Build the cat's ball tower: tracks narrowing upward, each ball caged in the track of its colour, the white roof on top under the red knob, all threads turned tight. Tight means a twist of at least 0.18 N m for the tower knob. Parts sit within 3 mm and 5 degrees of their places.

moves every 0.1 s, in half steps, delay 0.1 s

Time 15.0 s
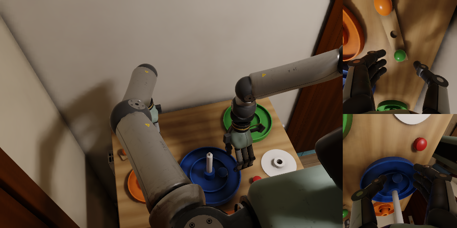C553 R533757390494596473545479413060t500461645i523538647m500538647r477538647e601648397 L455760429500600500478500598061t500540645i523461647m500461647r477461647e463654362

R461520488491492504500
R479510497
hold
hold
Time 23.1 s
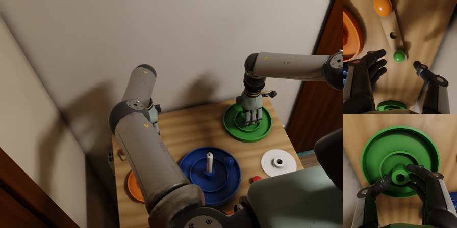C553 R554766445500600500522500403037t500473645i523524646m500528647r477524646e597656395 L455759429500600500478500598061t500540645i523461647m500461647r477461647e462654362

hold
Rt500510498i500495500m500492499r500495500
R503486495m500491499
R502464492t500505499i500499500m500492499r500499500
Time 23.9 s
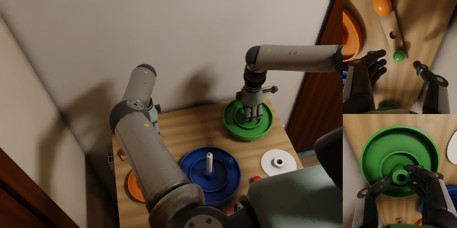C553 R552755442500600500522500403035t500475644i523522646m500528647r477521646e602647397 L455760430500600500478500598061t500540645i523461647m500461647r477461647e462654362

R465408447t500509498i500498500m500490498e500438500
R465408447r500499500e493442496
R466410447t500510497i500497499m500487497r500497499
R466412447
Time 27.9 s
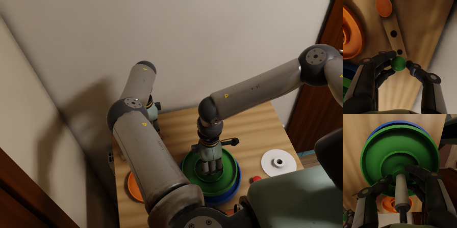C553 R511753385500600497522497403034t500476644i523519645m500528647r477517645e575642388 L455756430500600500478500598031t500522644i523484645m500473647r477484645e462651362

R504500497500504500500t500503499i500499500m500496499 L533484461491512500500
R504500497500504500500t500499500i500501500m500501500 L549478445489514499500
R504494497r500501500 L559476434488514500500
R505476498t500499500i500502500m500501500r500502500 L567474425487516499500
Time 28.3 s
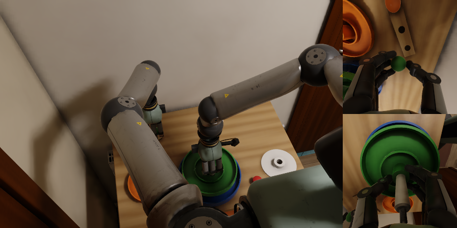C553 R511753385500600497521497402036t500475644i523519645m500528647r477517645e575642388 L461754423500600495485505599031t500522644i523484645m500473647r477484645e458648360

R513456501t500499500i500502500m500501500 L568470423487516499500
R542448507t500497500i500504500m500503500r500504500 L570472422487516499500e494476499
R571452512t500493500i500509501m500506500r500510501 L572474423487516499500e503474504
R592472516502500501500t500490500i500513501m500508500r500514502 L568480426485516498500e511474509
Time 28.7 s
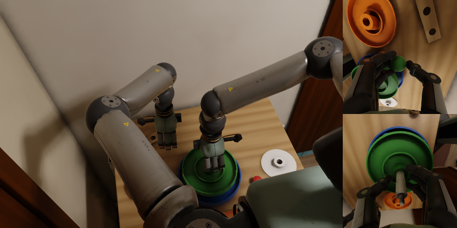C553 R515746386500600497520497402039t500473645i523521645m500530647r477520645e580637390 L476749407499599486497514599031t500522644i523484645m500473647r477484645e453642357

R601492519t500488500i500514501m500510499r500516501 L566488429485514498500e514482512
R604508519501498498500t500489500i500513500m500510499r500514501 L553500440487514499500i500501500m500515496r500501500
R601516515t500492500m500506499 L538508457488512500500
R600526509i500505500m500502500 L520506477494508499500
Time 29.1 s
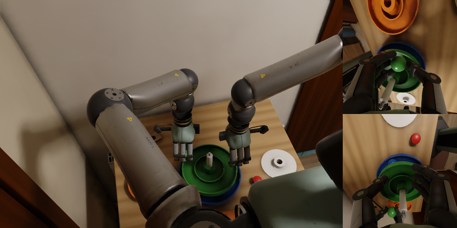C553 R533743390499600498520499402057t500464645i523534647m500538647r477534646e599633396 L489746394498597477507523597031t500522644i523484645m500473647r477484645e455638359

R597534506m500499500e576510508 L508502490
R597538503503500499500e573510504 L502498496498500499500
R597540503r500501500e575516500
R591544505e582536497
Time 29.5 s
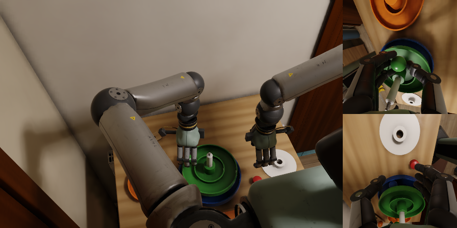C553 R557750393500600499521499402066t500458645i523541646m500542646r477540647e617634398 L492747390497596473512527596031t500522645i523485645m500473647r477485645e456639359

R586546506e581546494
R566542505501498498500e562546491
R545536502e549544490
R521520500
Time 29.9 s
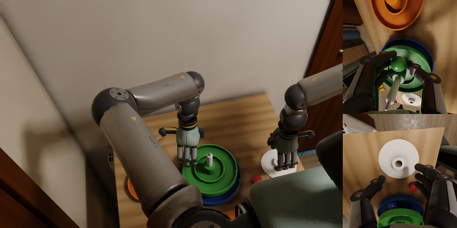C553 R575760394500600499522499402066t500458645i523541646m500541646r477541647e633643397 L492747390497596473512527596031t500522645i523485645m500474647r477485645e456639360

L499500497502500501500
hold
R499496497502500501500 L499498497
R501498498
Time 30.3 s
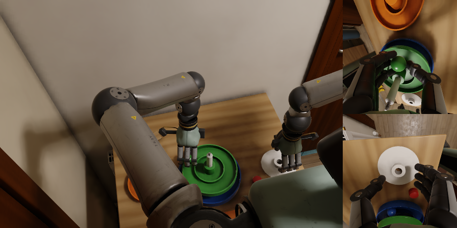C553 R577763394500600500522500403066t500458645i523541646m500541646r477541647e636646396 L492747390497596474511527596031t500522645i523485645m500474647r477485645e456639360

hold
hold
hold
hold
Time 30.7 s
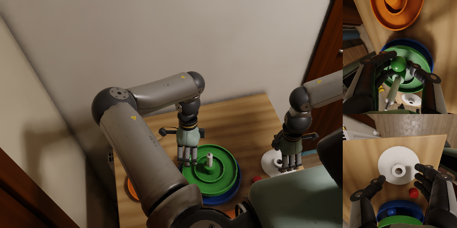C553 R577763394500600500522500403066t500458645i523541646m500541646r477541647e637646396 L492747390497596474511527596031t500522645i523485645m500474647r477485645e456639360

R496498498 L498500499
hold
hold
hold
L501514498
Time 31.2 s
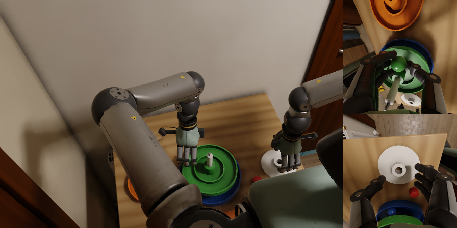C553 R577763394500600500522500403066t500458645i523541646m500541646r477541647e636646396 L492748390497596474511527596031t500522645i523485645m500474647r477485645e456639360

L501530498
R501498498 L499534497
L499530497
L499522497
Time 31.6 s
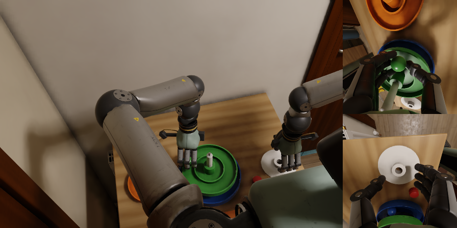C553 R577763394500600500522500403066t500458645i523541646m500541646r477541647e637646396 L492753390497596473511527596031t500522645i523485645m500474647r477485645e458643360

L499514497
L502506496
Lm500516495
L501498498
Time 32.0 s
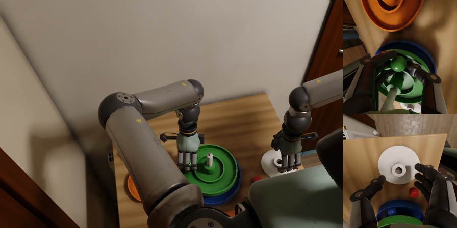C553 R577763394500600500522500403066t500458645i523541646m500541646r477541647e637646396 L492757390497596474511527596031t500522645i523485645m500474647r477485645e458645361

hold
Lt500493499i500501500m500512497
Lt500498499m500504499
L499496497t500500499i500499500m500499500
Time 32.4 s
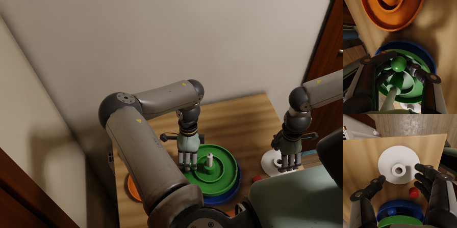C553 R577763394500600500522500403066t500458645i523541646m500541646r477541647e637646396 L492757390497596474511527596031t500522645i523485645m500474647r477485645e458645361

L499494497t500500499r500499500
L501494498t500501500i500498500m500499500r500498500
L501492498i500498500m500499500
L499488497t500503500i500496500m500497500r500496500
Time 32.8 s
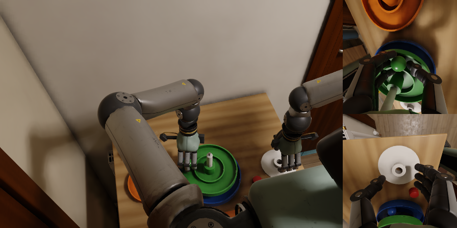C553 R577763394500600500522500403066t500458645i523541646m500541646r477541647e637646396 L492756390497596474511526596034t500524644i523484645m500472647r477484645e458644361

L497476496t500508500i500490501m500494500r500490501
L492462493502498501500t500510500i500486501m500492499r500486501
L469456490506492501500t500512500i500485501m500490499r500484501
L447462484510486499500t500512500i500485501m500489500r500485501
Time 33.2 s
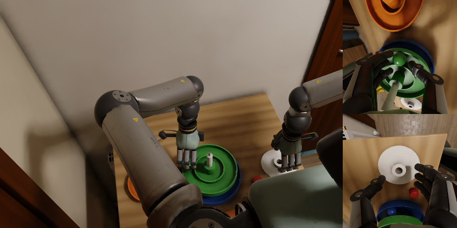C553 R577763394500600500522500403066t500458645i523541646m500541646r477541647e637646396 L492752390497596474511526596042t500528645i523478646m500468647r477478645e456641359

L425482479513482498500t500510500i500488501r500488501
L414502478513482501500m500496500
L411514476515482502500
L412516477515482502500m500502500e437502433
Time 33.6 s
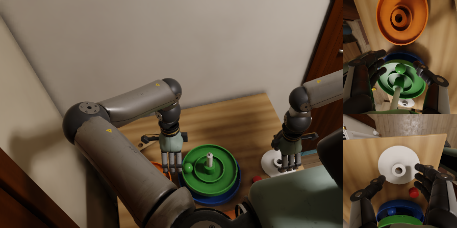C553 R577763394500600500522500403066t500458645i523541646m500541646r477541647e637646396 L477747386499598483499517598066t500541645i523460647m500457647r477460647e441638348

L421522477515482502500e448504437
L433528481515482502500
L451532485513482501500
L469530490513484501500
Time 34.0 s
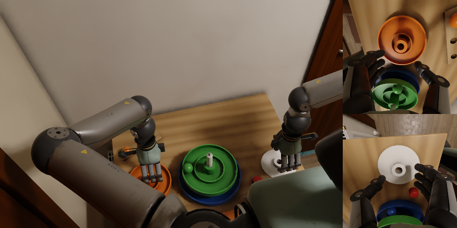C553 R577763394500600500522500403066t500458645i523541646m500541646r477541647e637646396 L459752382500600494485506599066t500542645i523459647m500458647r477459647e429640333

L485518494509490500500
hold
hold
hold
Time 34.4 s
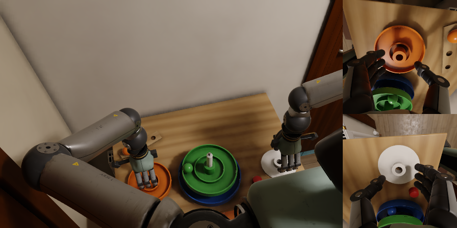C553 R577763394500600500522500403066t500458645i523541646m500541646r477541647e637646396 L454757380500600500478500597066t500542645i523459647m500459647r477459647e426642327

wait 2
L503498499
hold
L504498497
L504498497
hold
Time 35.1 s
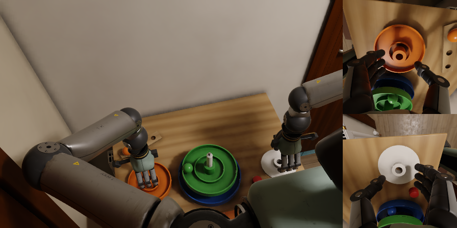C553 R577763394500600500522500403066t500458645i523541646m500541646r477541647e637646396 L455757381500600500478500597066t500542645i523459647m500459647r477459647e426642327

hold
L501516498t500496500i500503500m500503500r500503500
L501534498t500493500i500507500m500507500r500507500
L501540498t500490500i500510500m500510500r500510500
L503536499t500488500i500512500m500512500r500512500
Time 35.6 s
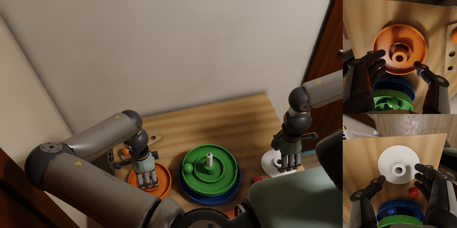C553 R577763394500600500522500403066t500458645i523541646m500541646r477541647e637646396 L455761381500600500478500597061t500540645i523461647m500461647r477461647e427644328

L503526499t500488500i500512500m500512500r500512500
L504516497t500488500i500512500m500512500r500512500
L501506498t500494500i500501499m500504500r500504500
Lt500499499i500500499m500501499r500499499
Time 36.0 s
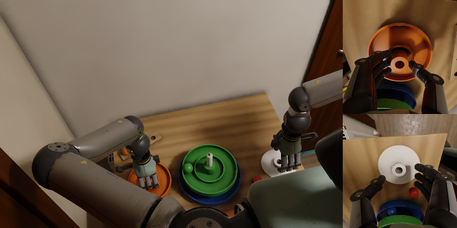C553 R577763394500600500522500403066t500458645i523541646m500541646r477541647e637646396 L455767381500600500478500597037t500528645i523475647m500473647r477475647e428648330

Lt500495498i500501499m500503498r500499499
Lt500491497i500504499m500506498r500502499
Lr500503499
L502494496t500490497i500505499m500509498r500505499
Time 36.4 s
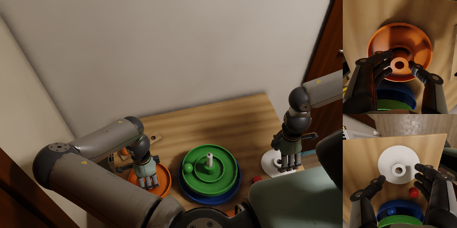C553 R577763394500600500522500403066t500458645i523541646m500541646r477541647e637646396 L455767381500600500478500597036t500527645i523476646m500473647r477476646e428648330

L504476497i500504499m500510498r500504499
L507454499m500511498
L516432500t500491498i500502500m500512498r500502500e497462501
L528418499i500502500m500513497e497456501
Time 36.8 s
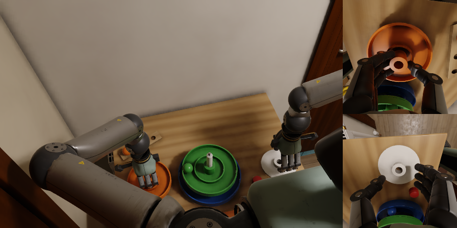C553 R577763394500600500522500403066t500458645i523541646m500541646r477541647e637646396 L455764381500600500478500598035t500524644i523481645m500472647r477480645e427646329

L539408503i500503500
L546410503
L549412502t500490497i500503499m500514497r500502500
L551410503
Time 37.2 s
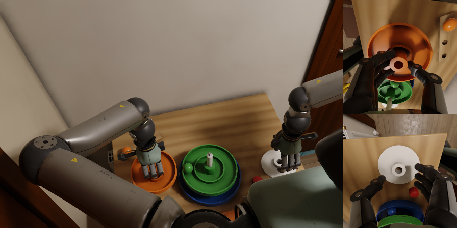C553 R577763394500600500522500403066t500458645i523541646m500541646r477541647e637646396 L463744382500600501478500597035t500524644i523482646m500472647r477482645e426637328

L554410502
L554416502e527442526
L566428505e539436537
L579444505499500502500e543454547
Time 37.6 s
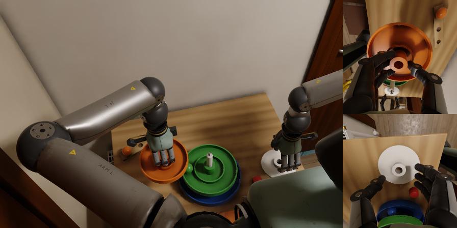C553 R577763394500600500522500403066t500458645i523541646m500541646r477541647e637646396 L474726383500600500478500597034t500524644i523482645m500472647r477483645e430626331

L592468503e550478558
L597490506e556492563
L596504505e559500562
L588506505e558504557
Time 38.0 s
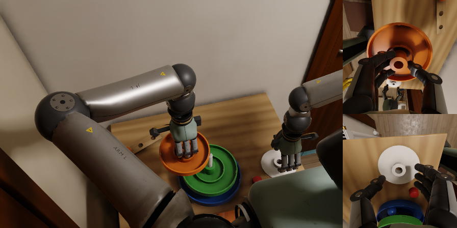C553 R577763394500600500522500403066t500458645i523541646m500541646r477541647e637646396 L493718384499600500478500597034t500524644i523482645m500472647r477483645e440620343

L573504504e550506546
L555504500e537506532
L530500499e523500517
hold
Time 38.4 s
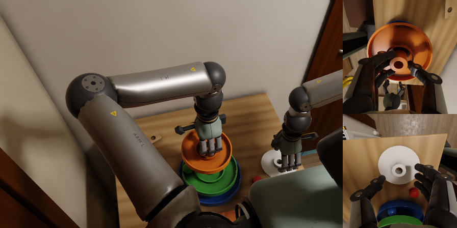C553 R577763394500600500522500403066t500458645i523541646m500541646r477541647e637646396 L509720386499600500478500597034t500524644i523482645m500472647r477483645e451620353

R499498497
hold
hold
hold
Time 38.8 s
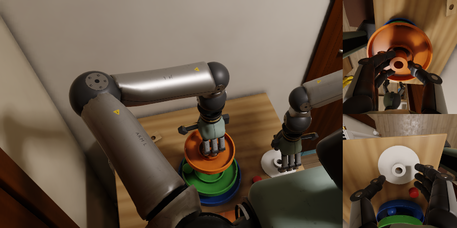C553 R577763394500600500522500403066t500458645i523541646m500541646r477541647e637646396 L510720386500600500478500597034t500524644i523482645m500472647r477483645e452620354

L499498497
hold
hold
L499498497
hold
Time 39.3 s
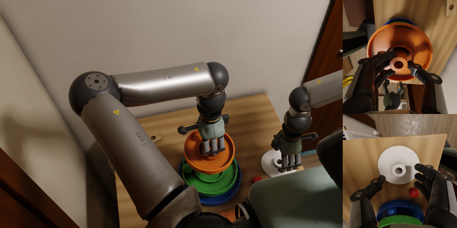C553 R577763394500600500522500403066t500458645i523541646m500541646r477541647e637646396 L510720386500600500478500597034t500524644i523482645m500472647r477483645e452620353

hold
L503508499496500498500
L504518500494500494500
L503524499
L500524500
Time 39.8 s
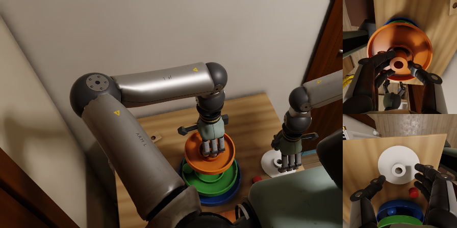C553 R577763394500600500522500403066t500458645i523541646m500541646r477541647e637646396 L511722386502600497478503597034t500524644i523482645m500472647r477483645e451622354

L501524498
L500524496
L500530496
L502538496t500491498i500503499m500514496
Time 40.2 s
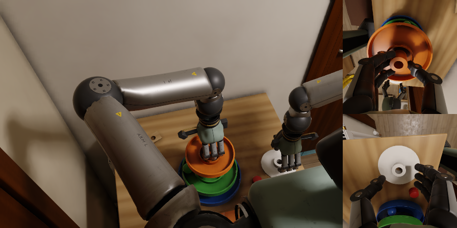C553 R577763394500600500522500403066t500458645i523541646m500541646r477541647e637646396 L511728387502600497478503597034t500524644i523482645m500472647r477483645e452626355

L501544498
L501550498
L501542498
L502530496
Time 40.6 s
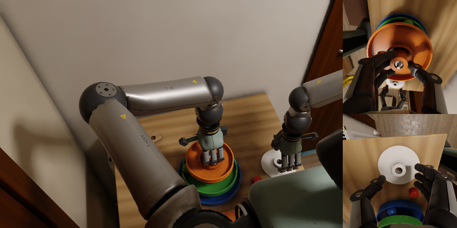C553 R577763394500600500522500403066t500458645i523541646m500541646r477541647e637646396 L510738387502600497478503597034t500525645i523482645m500472647r477483645e453632357

L501514498
hold
hold
hold
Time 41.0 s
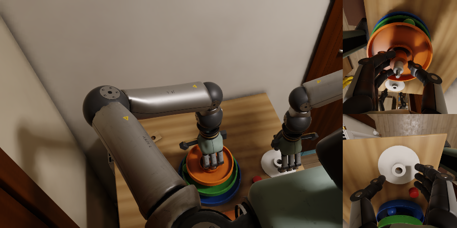C553 R577763394500600500522500403066t500458645i523541646m500541646r477541647e637646396 L511742386502600497478503597034t500525645i523482645m500472647r477483645e453635357

hold
hold
hold
hold
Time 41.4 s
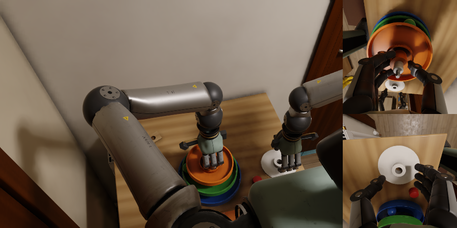C553 R577763394500600500522500403066t500458645i523541646m500541646r477541647e637646396 L510742387502600497478503597034t500524645i523482645m500472647r477483645e453635357

hold
hold
hold
hold
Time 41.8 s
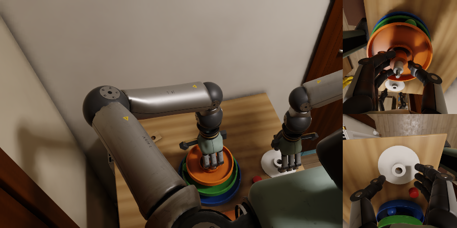C553 R577763394500600500522500403066t500458645i523541646m500541646r477541647e637646396 L510742387502600497478503597034t500525645i523482645m500472647r477483645e453635357

hold
hold
hold
hold
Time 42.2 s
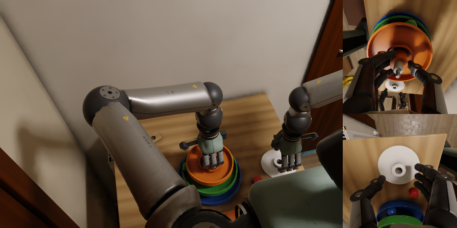C553 R577763394500600500522500403066t500458645i523541646m500541646r477541647e637646396 L510742387502600497478503597034t500525645i523482645m500472647r477483645e453635357

hold
hold
hold
hold
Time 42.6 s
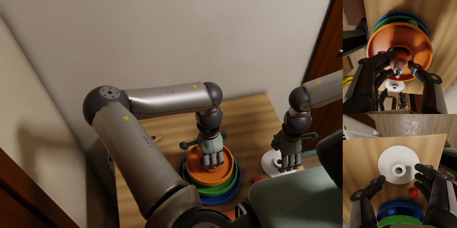C553 R577763394500600500522500403066t500458645i523541646m500541646r477541647e637646396 L510742387502600497478503597034t500525645i523482645m500472647r477483645e453635357

L501500498500502500500t500491498m500513497
L501500498500504500500t500496499i500501500m500506499
L501500498500504500500t500501500i500499500m500499500
L499494497r500499500
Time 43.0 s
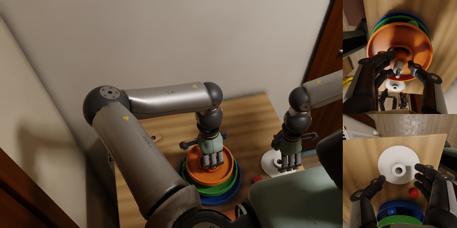C553 R577763394500600500522500403066t500458645i523541646m500541646r477541647e637646396 L511742387502600497479503598034t500524645i523482645m500472647r477483645e453635357

L497476496t500501500i500499500
L493456496t500501500i500499500m500499500r500498500e495470493
L469448490t500502500i500498500m500499500r500497500e476464478
L441454486t500506500i500492501m500495500r500491501e453472460
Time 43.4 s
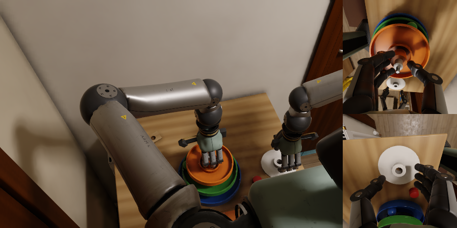C553 R577763395500600500522500403066t500458645i523541646m500541646r477541647e637646396 L510738387502600497480503598038t500526645i523481646m500471647r477483645e452632356

L419480494t500509500i500488501m500492499r500486501e447488455
L403506506t500511500i500485501m500490499r500484501e452498455
L404522520t500511500i500487501m500491500r500486501
L411528533t500507500i500491500m500495500
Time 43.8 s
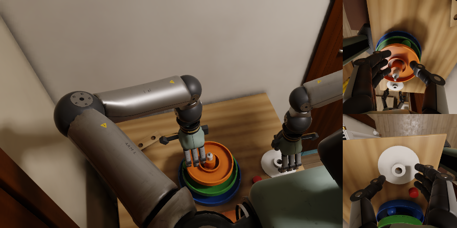C553 R577763394500600500522500403066t500458645i523541646m500541646r477541647e637646396 L493733386502600497480503598052t500533645i523470647m500464647r477470646e441628346

L414530539501498503500m500499500r500495500
L414532539t500502500m500501500
L414532539m500502500
L414532539504500502500
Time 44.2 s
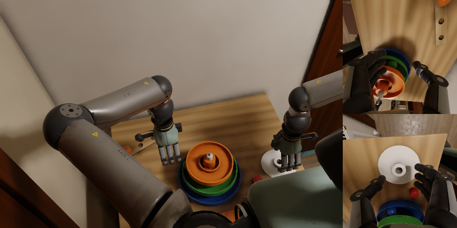C553 R577763394500600500522500403066t500458645i523541646m500541646r477541647e637646396 L473740394502600497479503598063t500540645i523462647m500459647r477462647e437631342

L414530539
L416530540e512516516
L415532542502498501500e513530518
L419532542e517546519
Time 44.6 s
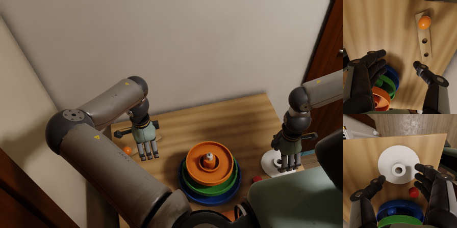C553 R577763394500600500522500403066t500458645i523541646m500541646r477541647e637646396 L454747403501600498479502598062t500540645i523461647m500461647r477461647e437635343

L422538534e523546524
L428538531504500502500e527544526
L444534524e527548522
L463528514
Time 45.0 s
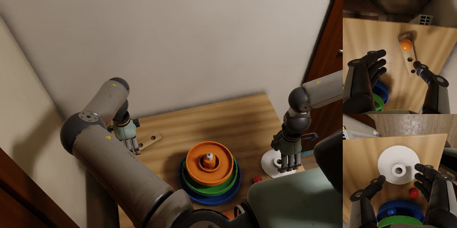C553 R577763394500600500522500403066t500458645i523541646m500541646r477541647e637647396 L436756411501600499479501598062t500540645i523461647m500461647r477461647e441645347

L482520504
hold
hold
hold
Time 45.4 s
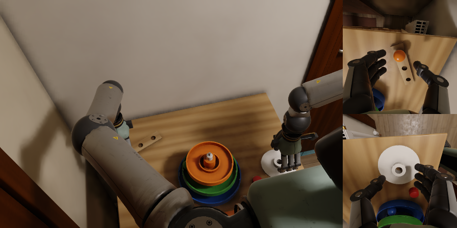C553 R577763394500600500522500403066t500458645i523541646m500541646r477541647e637646396 L430760413500600499479501598062t500540645i523461647m500461647r477461647e444650349

hold
hold
hold
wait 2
L504514497t500496500i500504500m500504500r500503500
